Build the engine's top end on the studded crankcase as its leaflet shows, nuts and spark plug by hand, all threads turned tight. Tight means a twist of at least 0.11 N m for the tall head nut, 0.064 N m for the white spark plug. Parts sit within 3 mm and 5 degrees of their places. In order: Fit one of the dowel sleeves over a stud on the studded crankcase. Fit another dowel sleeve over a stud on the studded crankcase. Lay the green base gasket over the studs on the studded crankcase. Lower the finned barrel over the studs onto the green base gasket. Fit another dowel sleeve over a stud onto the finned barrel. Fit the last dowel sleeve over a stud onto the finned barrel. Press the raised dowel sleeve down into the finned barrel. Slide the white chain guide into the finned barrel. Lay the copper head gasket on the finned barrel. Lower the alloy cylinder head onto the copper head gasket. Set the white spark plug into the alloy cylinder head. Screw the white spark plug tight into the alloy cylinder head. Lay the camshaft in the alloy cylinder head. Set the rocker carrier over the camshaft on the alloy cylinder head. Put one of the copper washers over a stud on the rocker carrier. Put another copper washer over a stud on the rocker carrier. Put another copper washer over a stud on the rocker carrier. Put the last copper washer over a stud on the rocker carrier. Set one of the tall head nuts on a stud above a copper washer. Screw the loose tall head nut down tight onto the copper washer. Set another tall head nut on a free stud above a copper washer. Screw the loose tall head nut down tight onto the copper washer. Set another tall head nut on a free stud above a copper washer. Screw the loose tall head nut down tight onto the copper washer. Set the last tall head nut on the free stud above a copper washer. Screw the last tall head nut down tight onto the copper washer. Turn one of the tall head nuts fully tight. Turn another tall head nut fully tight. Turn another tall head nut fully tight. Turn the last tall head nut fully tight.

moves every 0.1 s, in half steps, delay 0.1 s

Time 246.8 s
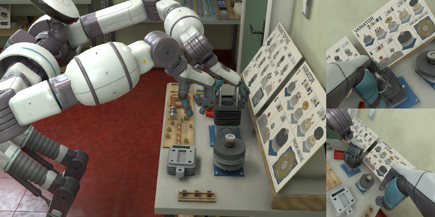C529 R526649519499600500596501529009t521538653i523579654m509554593e398623471 L561685593501600502400500506094t522498654i530383655m505383655e493616702

hold
L498490498
hold
L498490500
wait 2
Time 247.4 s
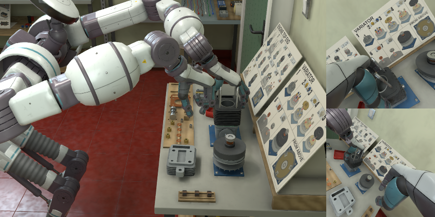C529 R526649518499600500596501529009t521538653i523579654m509554593e398623471 L561685593501600502400500506094t522498654i530383655m505383655e493616702

hold
L496488501
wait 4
L498494500502500500500
L498498500
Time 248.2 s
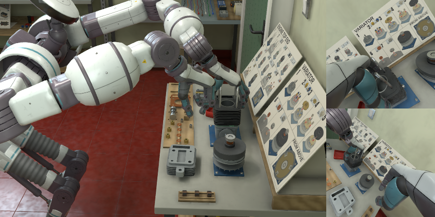C529 R526649519499600500596501529009t521538653i523579654m509554593e398623471 L561685593501600502400501506094t522497654i530383655m505383655e493616702

L498500500
L496496501500500502500
hold
L498494500500500500500t501469498i500522500m500512500
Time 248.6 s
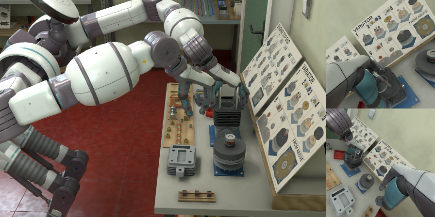C529 R525649518499600500596501529009t521538653i523579654m509554593e398623471 L561685593500600503400500506090t521494654i530384655m506384654e493616702

Lm500513500
Lt503469498
hold
hold
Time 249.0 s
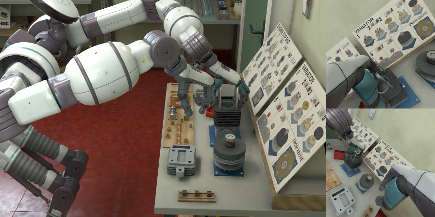C529 R525649519499600500596501529009t521538653i523579654m509554593e399623471 L561684593501600503400501507089t519495653i530386655m506385654e493616702

Lt503474495i500519497m500515499
Lt501486496i500517496m500515498
L504498499500500502500t500495498i500510498m500511499
L500494498
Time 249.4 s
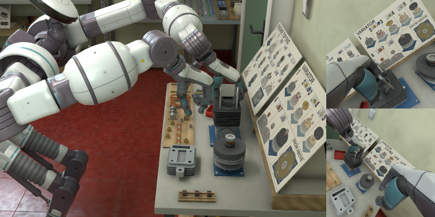C529 R525649519500600500596500529009t521538653i523579654m509554593e398623471 L561682593502600502400502506029t523458650i530413653m506406653e493615702

Lt500503501
hold
hold
hold
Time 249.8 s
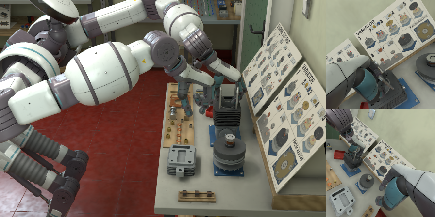C529 R525648519499600500596501529009t521538653i523579654m509554593e398623471 L561681593501600502400501506026t523459650i530417653m506410653e493615702

hold
L500492500
hold
hold
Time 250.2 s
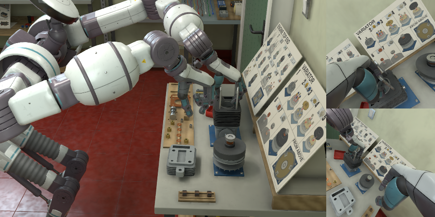C529 R525649519499600500596501529009t521538653i523579654m509554593e398623471 L561680593501600502400501506026t523460650i530417653m506410653e493615702

hold
hold
L500508500
Lt500510503i500492502m500493501
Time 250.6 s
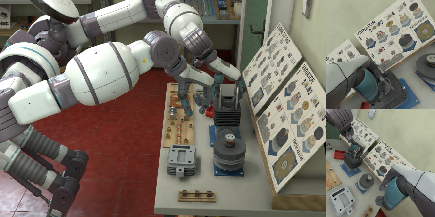C529 R525649519499600500596501529009t521538653i523579654m509554593e398623471 L561680593501600502400501506026t523460650i530417653m506410653e493615702

Lt499528505i500478503m500479502
Lt499544503i500465502m500471502
Lt499536501m500476501
Lt500523498i500482498m500486499
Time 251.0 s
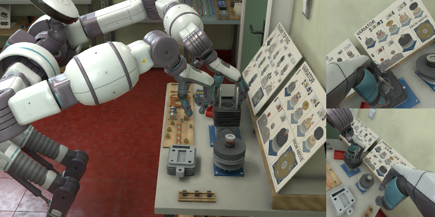C529 R525649519499600500596501529009t521538653i523579654m509554593e398623471 L561681593501600502400501506097t521500655i530383656m506382655e493615702

hold
hold
Li500499500
L500494502500500502500
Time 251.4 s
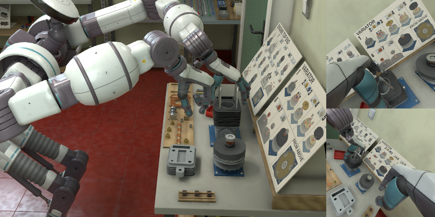C529 R525649519499600500596501529009t521538653i523579654m509554593e398623471 L561681593501600502400501506111t522508653i530376654m506376654e493615702

L501482504
L499450504
L498418502e485458499
L500410500
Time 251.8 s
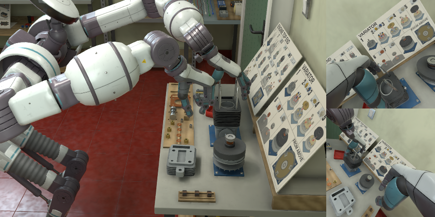C529 R525649519499600500596501529009t521538653i523579654m509554593e398623471 L561674593500600502400500506111t522508653i530376655m506376654e492613703

L498424498
L500458500
L502486500
hold
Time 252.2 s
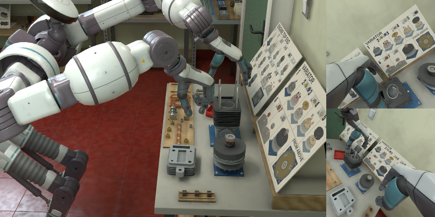C529 R525649519499600500596500529009t521538653i523579654m509554593e398623471 L561660593500600502400500506111t522508653i530376655m506376654e490606702

hold
hold
hold
hold
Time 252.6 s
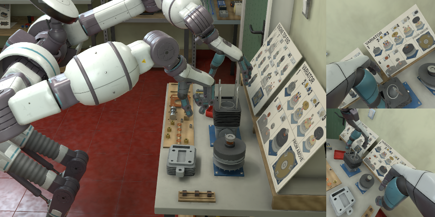C529 R525649519499600500596501529009t521538653i523579654m509554593e398623471 L561660593500600502400500506111t522508653i530376655m506376654e490606702

L502502500
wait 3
Lm500501500
Lt500501500i498498500m500515500
Lt500503499i495496499m500549482
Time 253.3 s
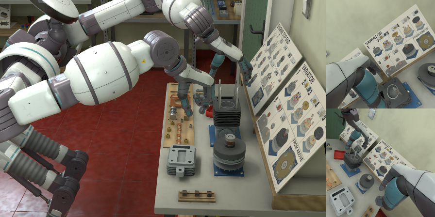C529 R525649519499600500596501529009t521538653i523579654m509554593e398623471 L561660593500600502400500506111t522508653i530376655m506376654e490606702

Lt500505499i493496498m501560459
Lt500505499i494497498m503548445
Lm502521459
hold
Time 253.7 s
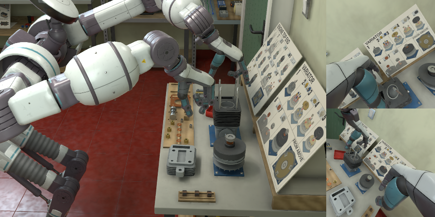C529 R525649519499600500596501529009t521538653i523579654m509554593e398623471 L561660593500600502400500506086t521513652i522371653m508443606e490606702

Lm500501493
hold
hold
hold
R501502526 L494488520500502500500t500497501i500511502
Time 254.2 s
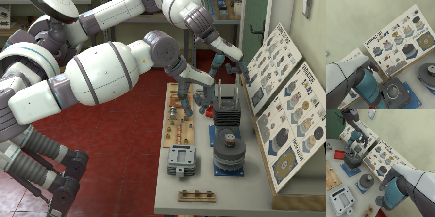C529 R525649519499600500596501529009t521538653i523579654m509554593e398623471 L561660593500600502400500506086t521514652i522371652m508445593e490606702

R501506557 L488474543500504500500t500493501i500515502e487482546
R501512584498498500500 L481466567500506500500t500490501i500516501
R501520598500496500500 L476470582500508500500t500490500i500512500
R502530602 L474476593498510500500t500490500i500511500e474496601
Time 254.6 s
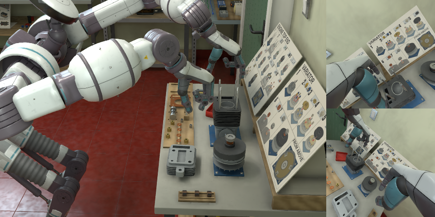C529 R525651532499600500595501530009t521538653i523579654m509554593e403619473 L558655604501600503400501510068t522505653i522388654m508445593e486604715

R502538602500498500500 L472482595498510502500t500490500i500510500e468498604
R502540602500496500500 L472484595498510502500t500489500i500511500e467504599
R502542602 L473486597500512502500t500489500i500511500e463510599
R502548600502498500500 L471488600500512502500t500489500i500511500e461516598
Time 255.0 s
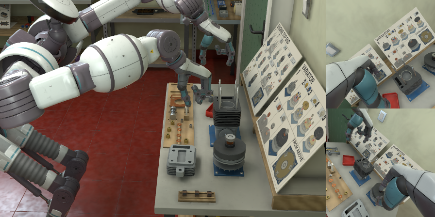C529 R526657551499600499595501532009t521538653i523579654m509554593e409615476 L553651621501600501401501516052t522494653i522399654m508445593e481604732

R501550598502498500500e550484527 L471490598498510502500t500489500i501511500e456516595
R501554596500496500500e555486528 L471492598498510502500t500489500i501511500e459536592
R502558591 L473492597500510502500t500490500i501510501e463552589
R504562589502498498500 L473494599501510504500t500490500i501509501e456544584
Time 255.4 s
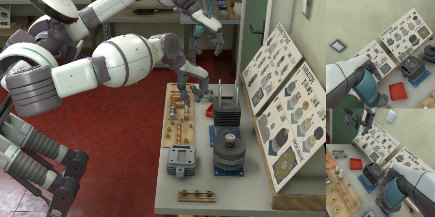C529 R526670575499600499594501534009t521538653i523579654m509554593e424609485 L546649645501600501403501525029t522479653i523415654m508446593e470612758

R501568586502496500500 L473496599501512504500t500490500i500503500e445532583
R500572580 L471496598498512502500t500490500i500503500e439528580
R501578573 L470496596498510502500t500499500i500504499e437528574
R502586561502498498500 L472502593500508502500t501492498i502513497m500500497e438530568
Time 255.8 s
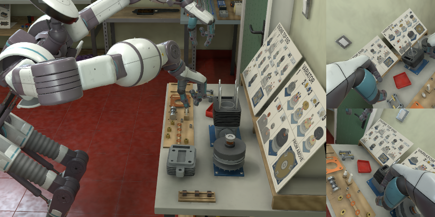C529 R527685593499600500593501536009t521538653i523579654m509554593e437609493 L540648667501600500406501533014t522467653i523421655m508445593e457618776

R501588547500496498500 L475506587500508502500t500499500i500500499m501500500e441532561
R500578529 L480508571500506502500t500496500i500496501m500500501e452528546
R499560516 L484508554500504502500i499493502e462520534
R499532506 L491506528t500494499i501506499m500500499e479512518
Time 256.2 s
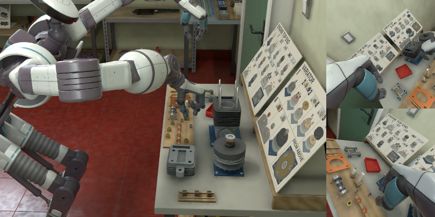C529 R527701602499600499593501537009t521538653i523579654m509554593e445612497 L535648683501600500407501538010t522465653i524424654m509445593e448623785

R500510500 Lt499500500i499500500m500501500e495504505
R502500498502500500500 L500500500t499500500i499498500m500501500
Lt500501501m500500501
hold
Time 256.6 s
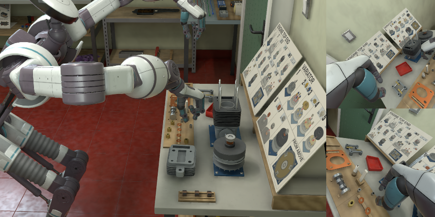C529 R527705602500600500593500537009t521538653i523579654m509554593e447614498 L534649686500600500408500539008t521462653i523423655m508446593e445625787

L500500500
R499512506
R502532518
R502546522
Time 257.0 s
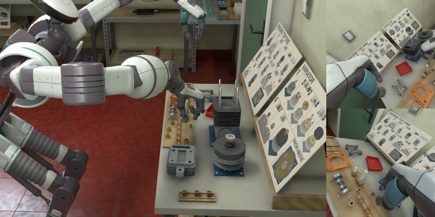C529 R527707603500600500593500537009t521538653i523579654m509554593e449615499 L534649686500600500408500538008t521462653i523422655m508446593e445625787

R503548514
R501536506
hold
R498502498
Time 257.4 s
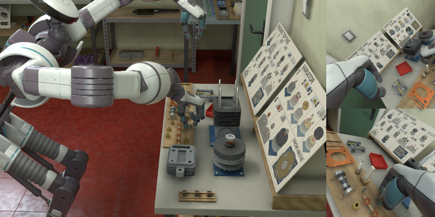C529 R528715606499600500593501537009t521538653i523579654m509554593e452618501 L534649686500600500408500538008t521462653i523422655m508446593e445625787

Rt501500500
R500502500
Rt500502500i500498500
Rt500504500i500497500
Ri500497500
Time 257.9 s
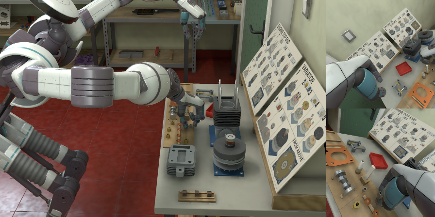C529 R528715606499600500593501537008t521538653i523578655m509554593e452618501 L534649686500600500408500538008t521462653i523422655m508446593e445625787

Rt500505500i500496500
Rt500504500
Rt501505500i501496500
Rt501505500i500501500
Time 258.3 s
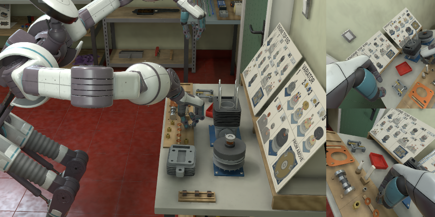C529 R527715606499600500593501537002t521542653i524574655m509554593e452618501 L534649686500600500408500538008t521462653i523422655m508446593e445625787

Rt501505500
Rt500502499i500498499
Rt501505498i501494499m500500498
Rt501507497i501491498m500499496
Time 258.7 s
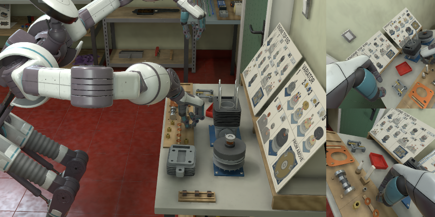C529 R527715606499600500593501537000t521545654i524575655m509554593e452618501 L534649686500600500408500538008t521462653i523422655m508446593e445625787

hold
Rm500500496
Rm500500496
Rm500500496
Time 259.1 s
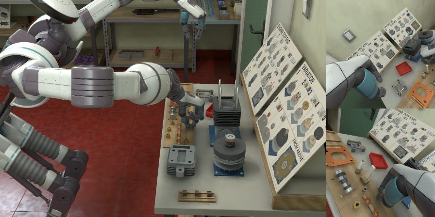C529 R528715606500600500593500537000t521547652i524573655m509553589e452618501 L534649686500600500408500538008t521462653i523422655m508446593e445625787

Rm500500496
hold
R500492500m500500496
R500474500
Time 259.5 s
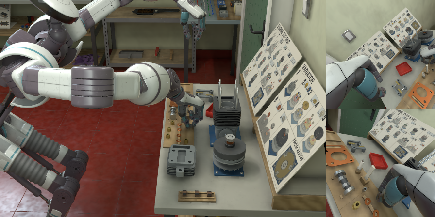C529 R528715606500600500593500537000t521547652i524574655m509554584e452618501 L534649686500600500408500538008t521462653i523422655m508446593e445625787

R500450500t501505499m500500497
R500428500m500501498e481468498
R502410500e477462498
R505398497m500502498e473456497
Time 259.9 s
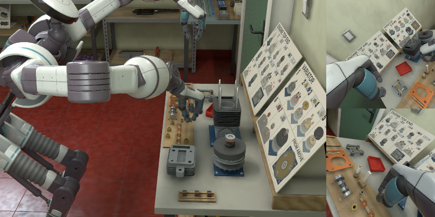C529 R528706606500600500593500537000t521546653i524572655m509554580e449613500 L534649686500600500408500538008t521462653i523422655m508446593e445625787

R509390496e471452500
R511388494e474456501
R514388491e476460503
R518390490e478464504
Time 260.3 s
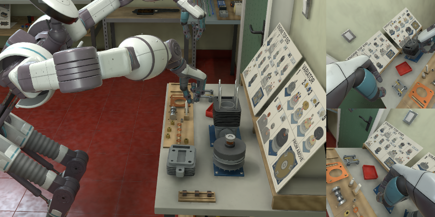C529 R529682605500600500593500537000t521546653i524572655m509556578e443604500 L534649686500600500408500538008t521462653i523422655m508446593e445625787

R524392487e483468507
R531394483e490470510
R541398479e497474513
R550406474e503480516
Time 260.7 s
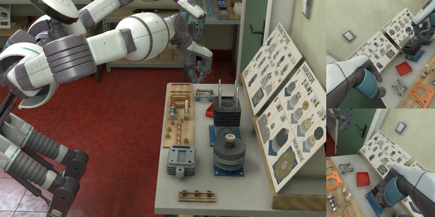C529 R534659602500600500593500537000t521546653i524572655m509556578e439597501 L534649686500600500408500538008t521462653i523422655m508446593e445625787

R562420465e510486518
R577436458e520496520
R586468452e528508519
R590504451e536520517
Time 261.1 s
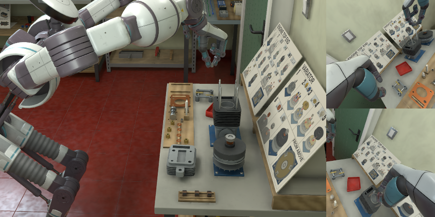C529 R550640594499600500593501537000t521546653i524572655m509556578e443595506 L534649686500600500408500538008t521462653i523422655m508446593e445625787

R583536455e535530511
R568560462
R546566474
R526558487
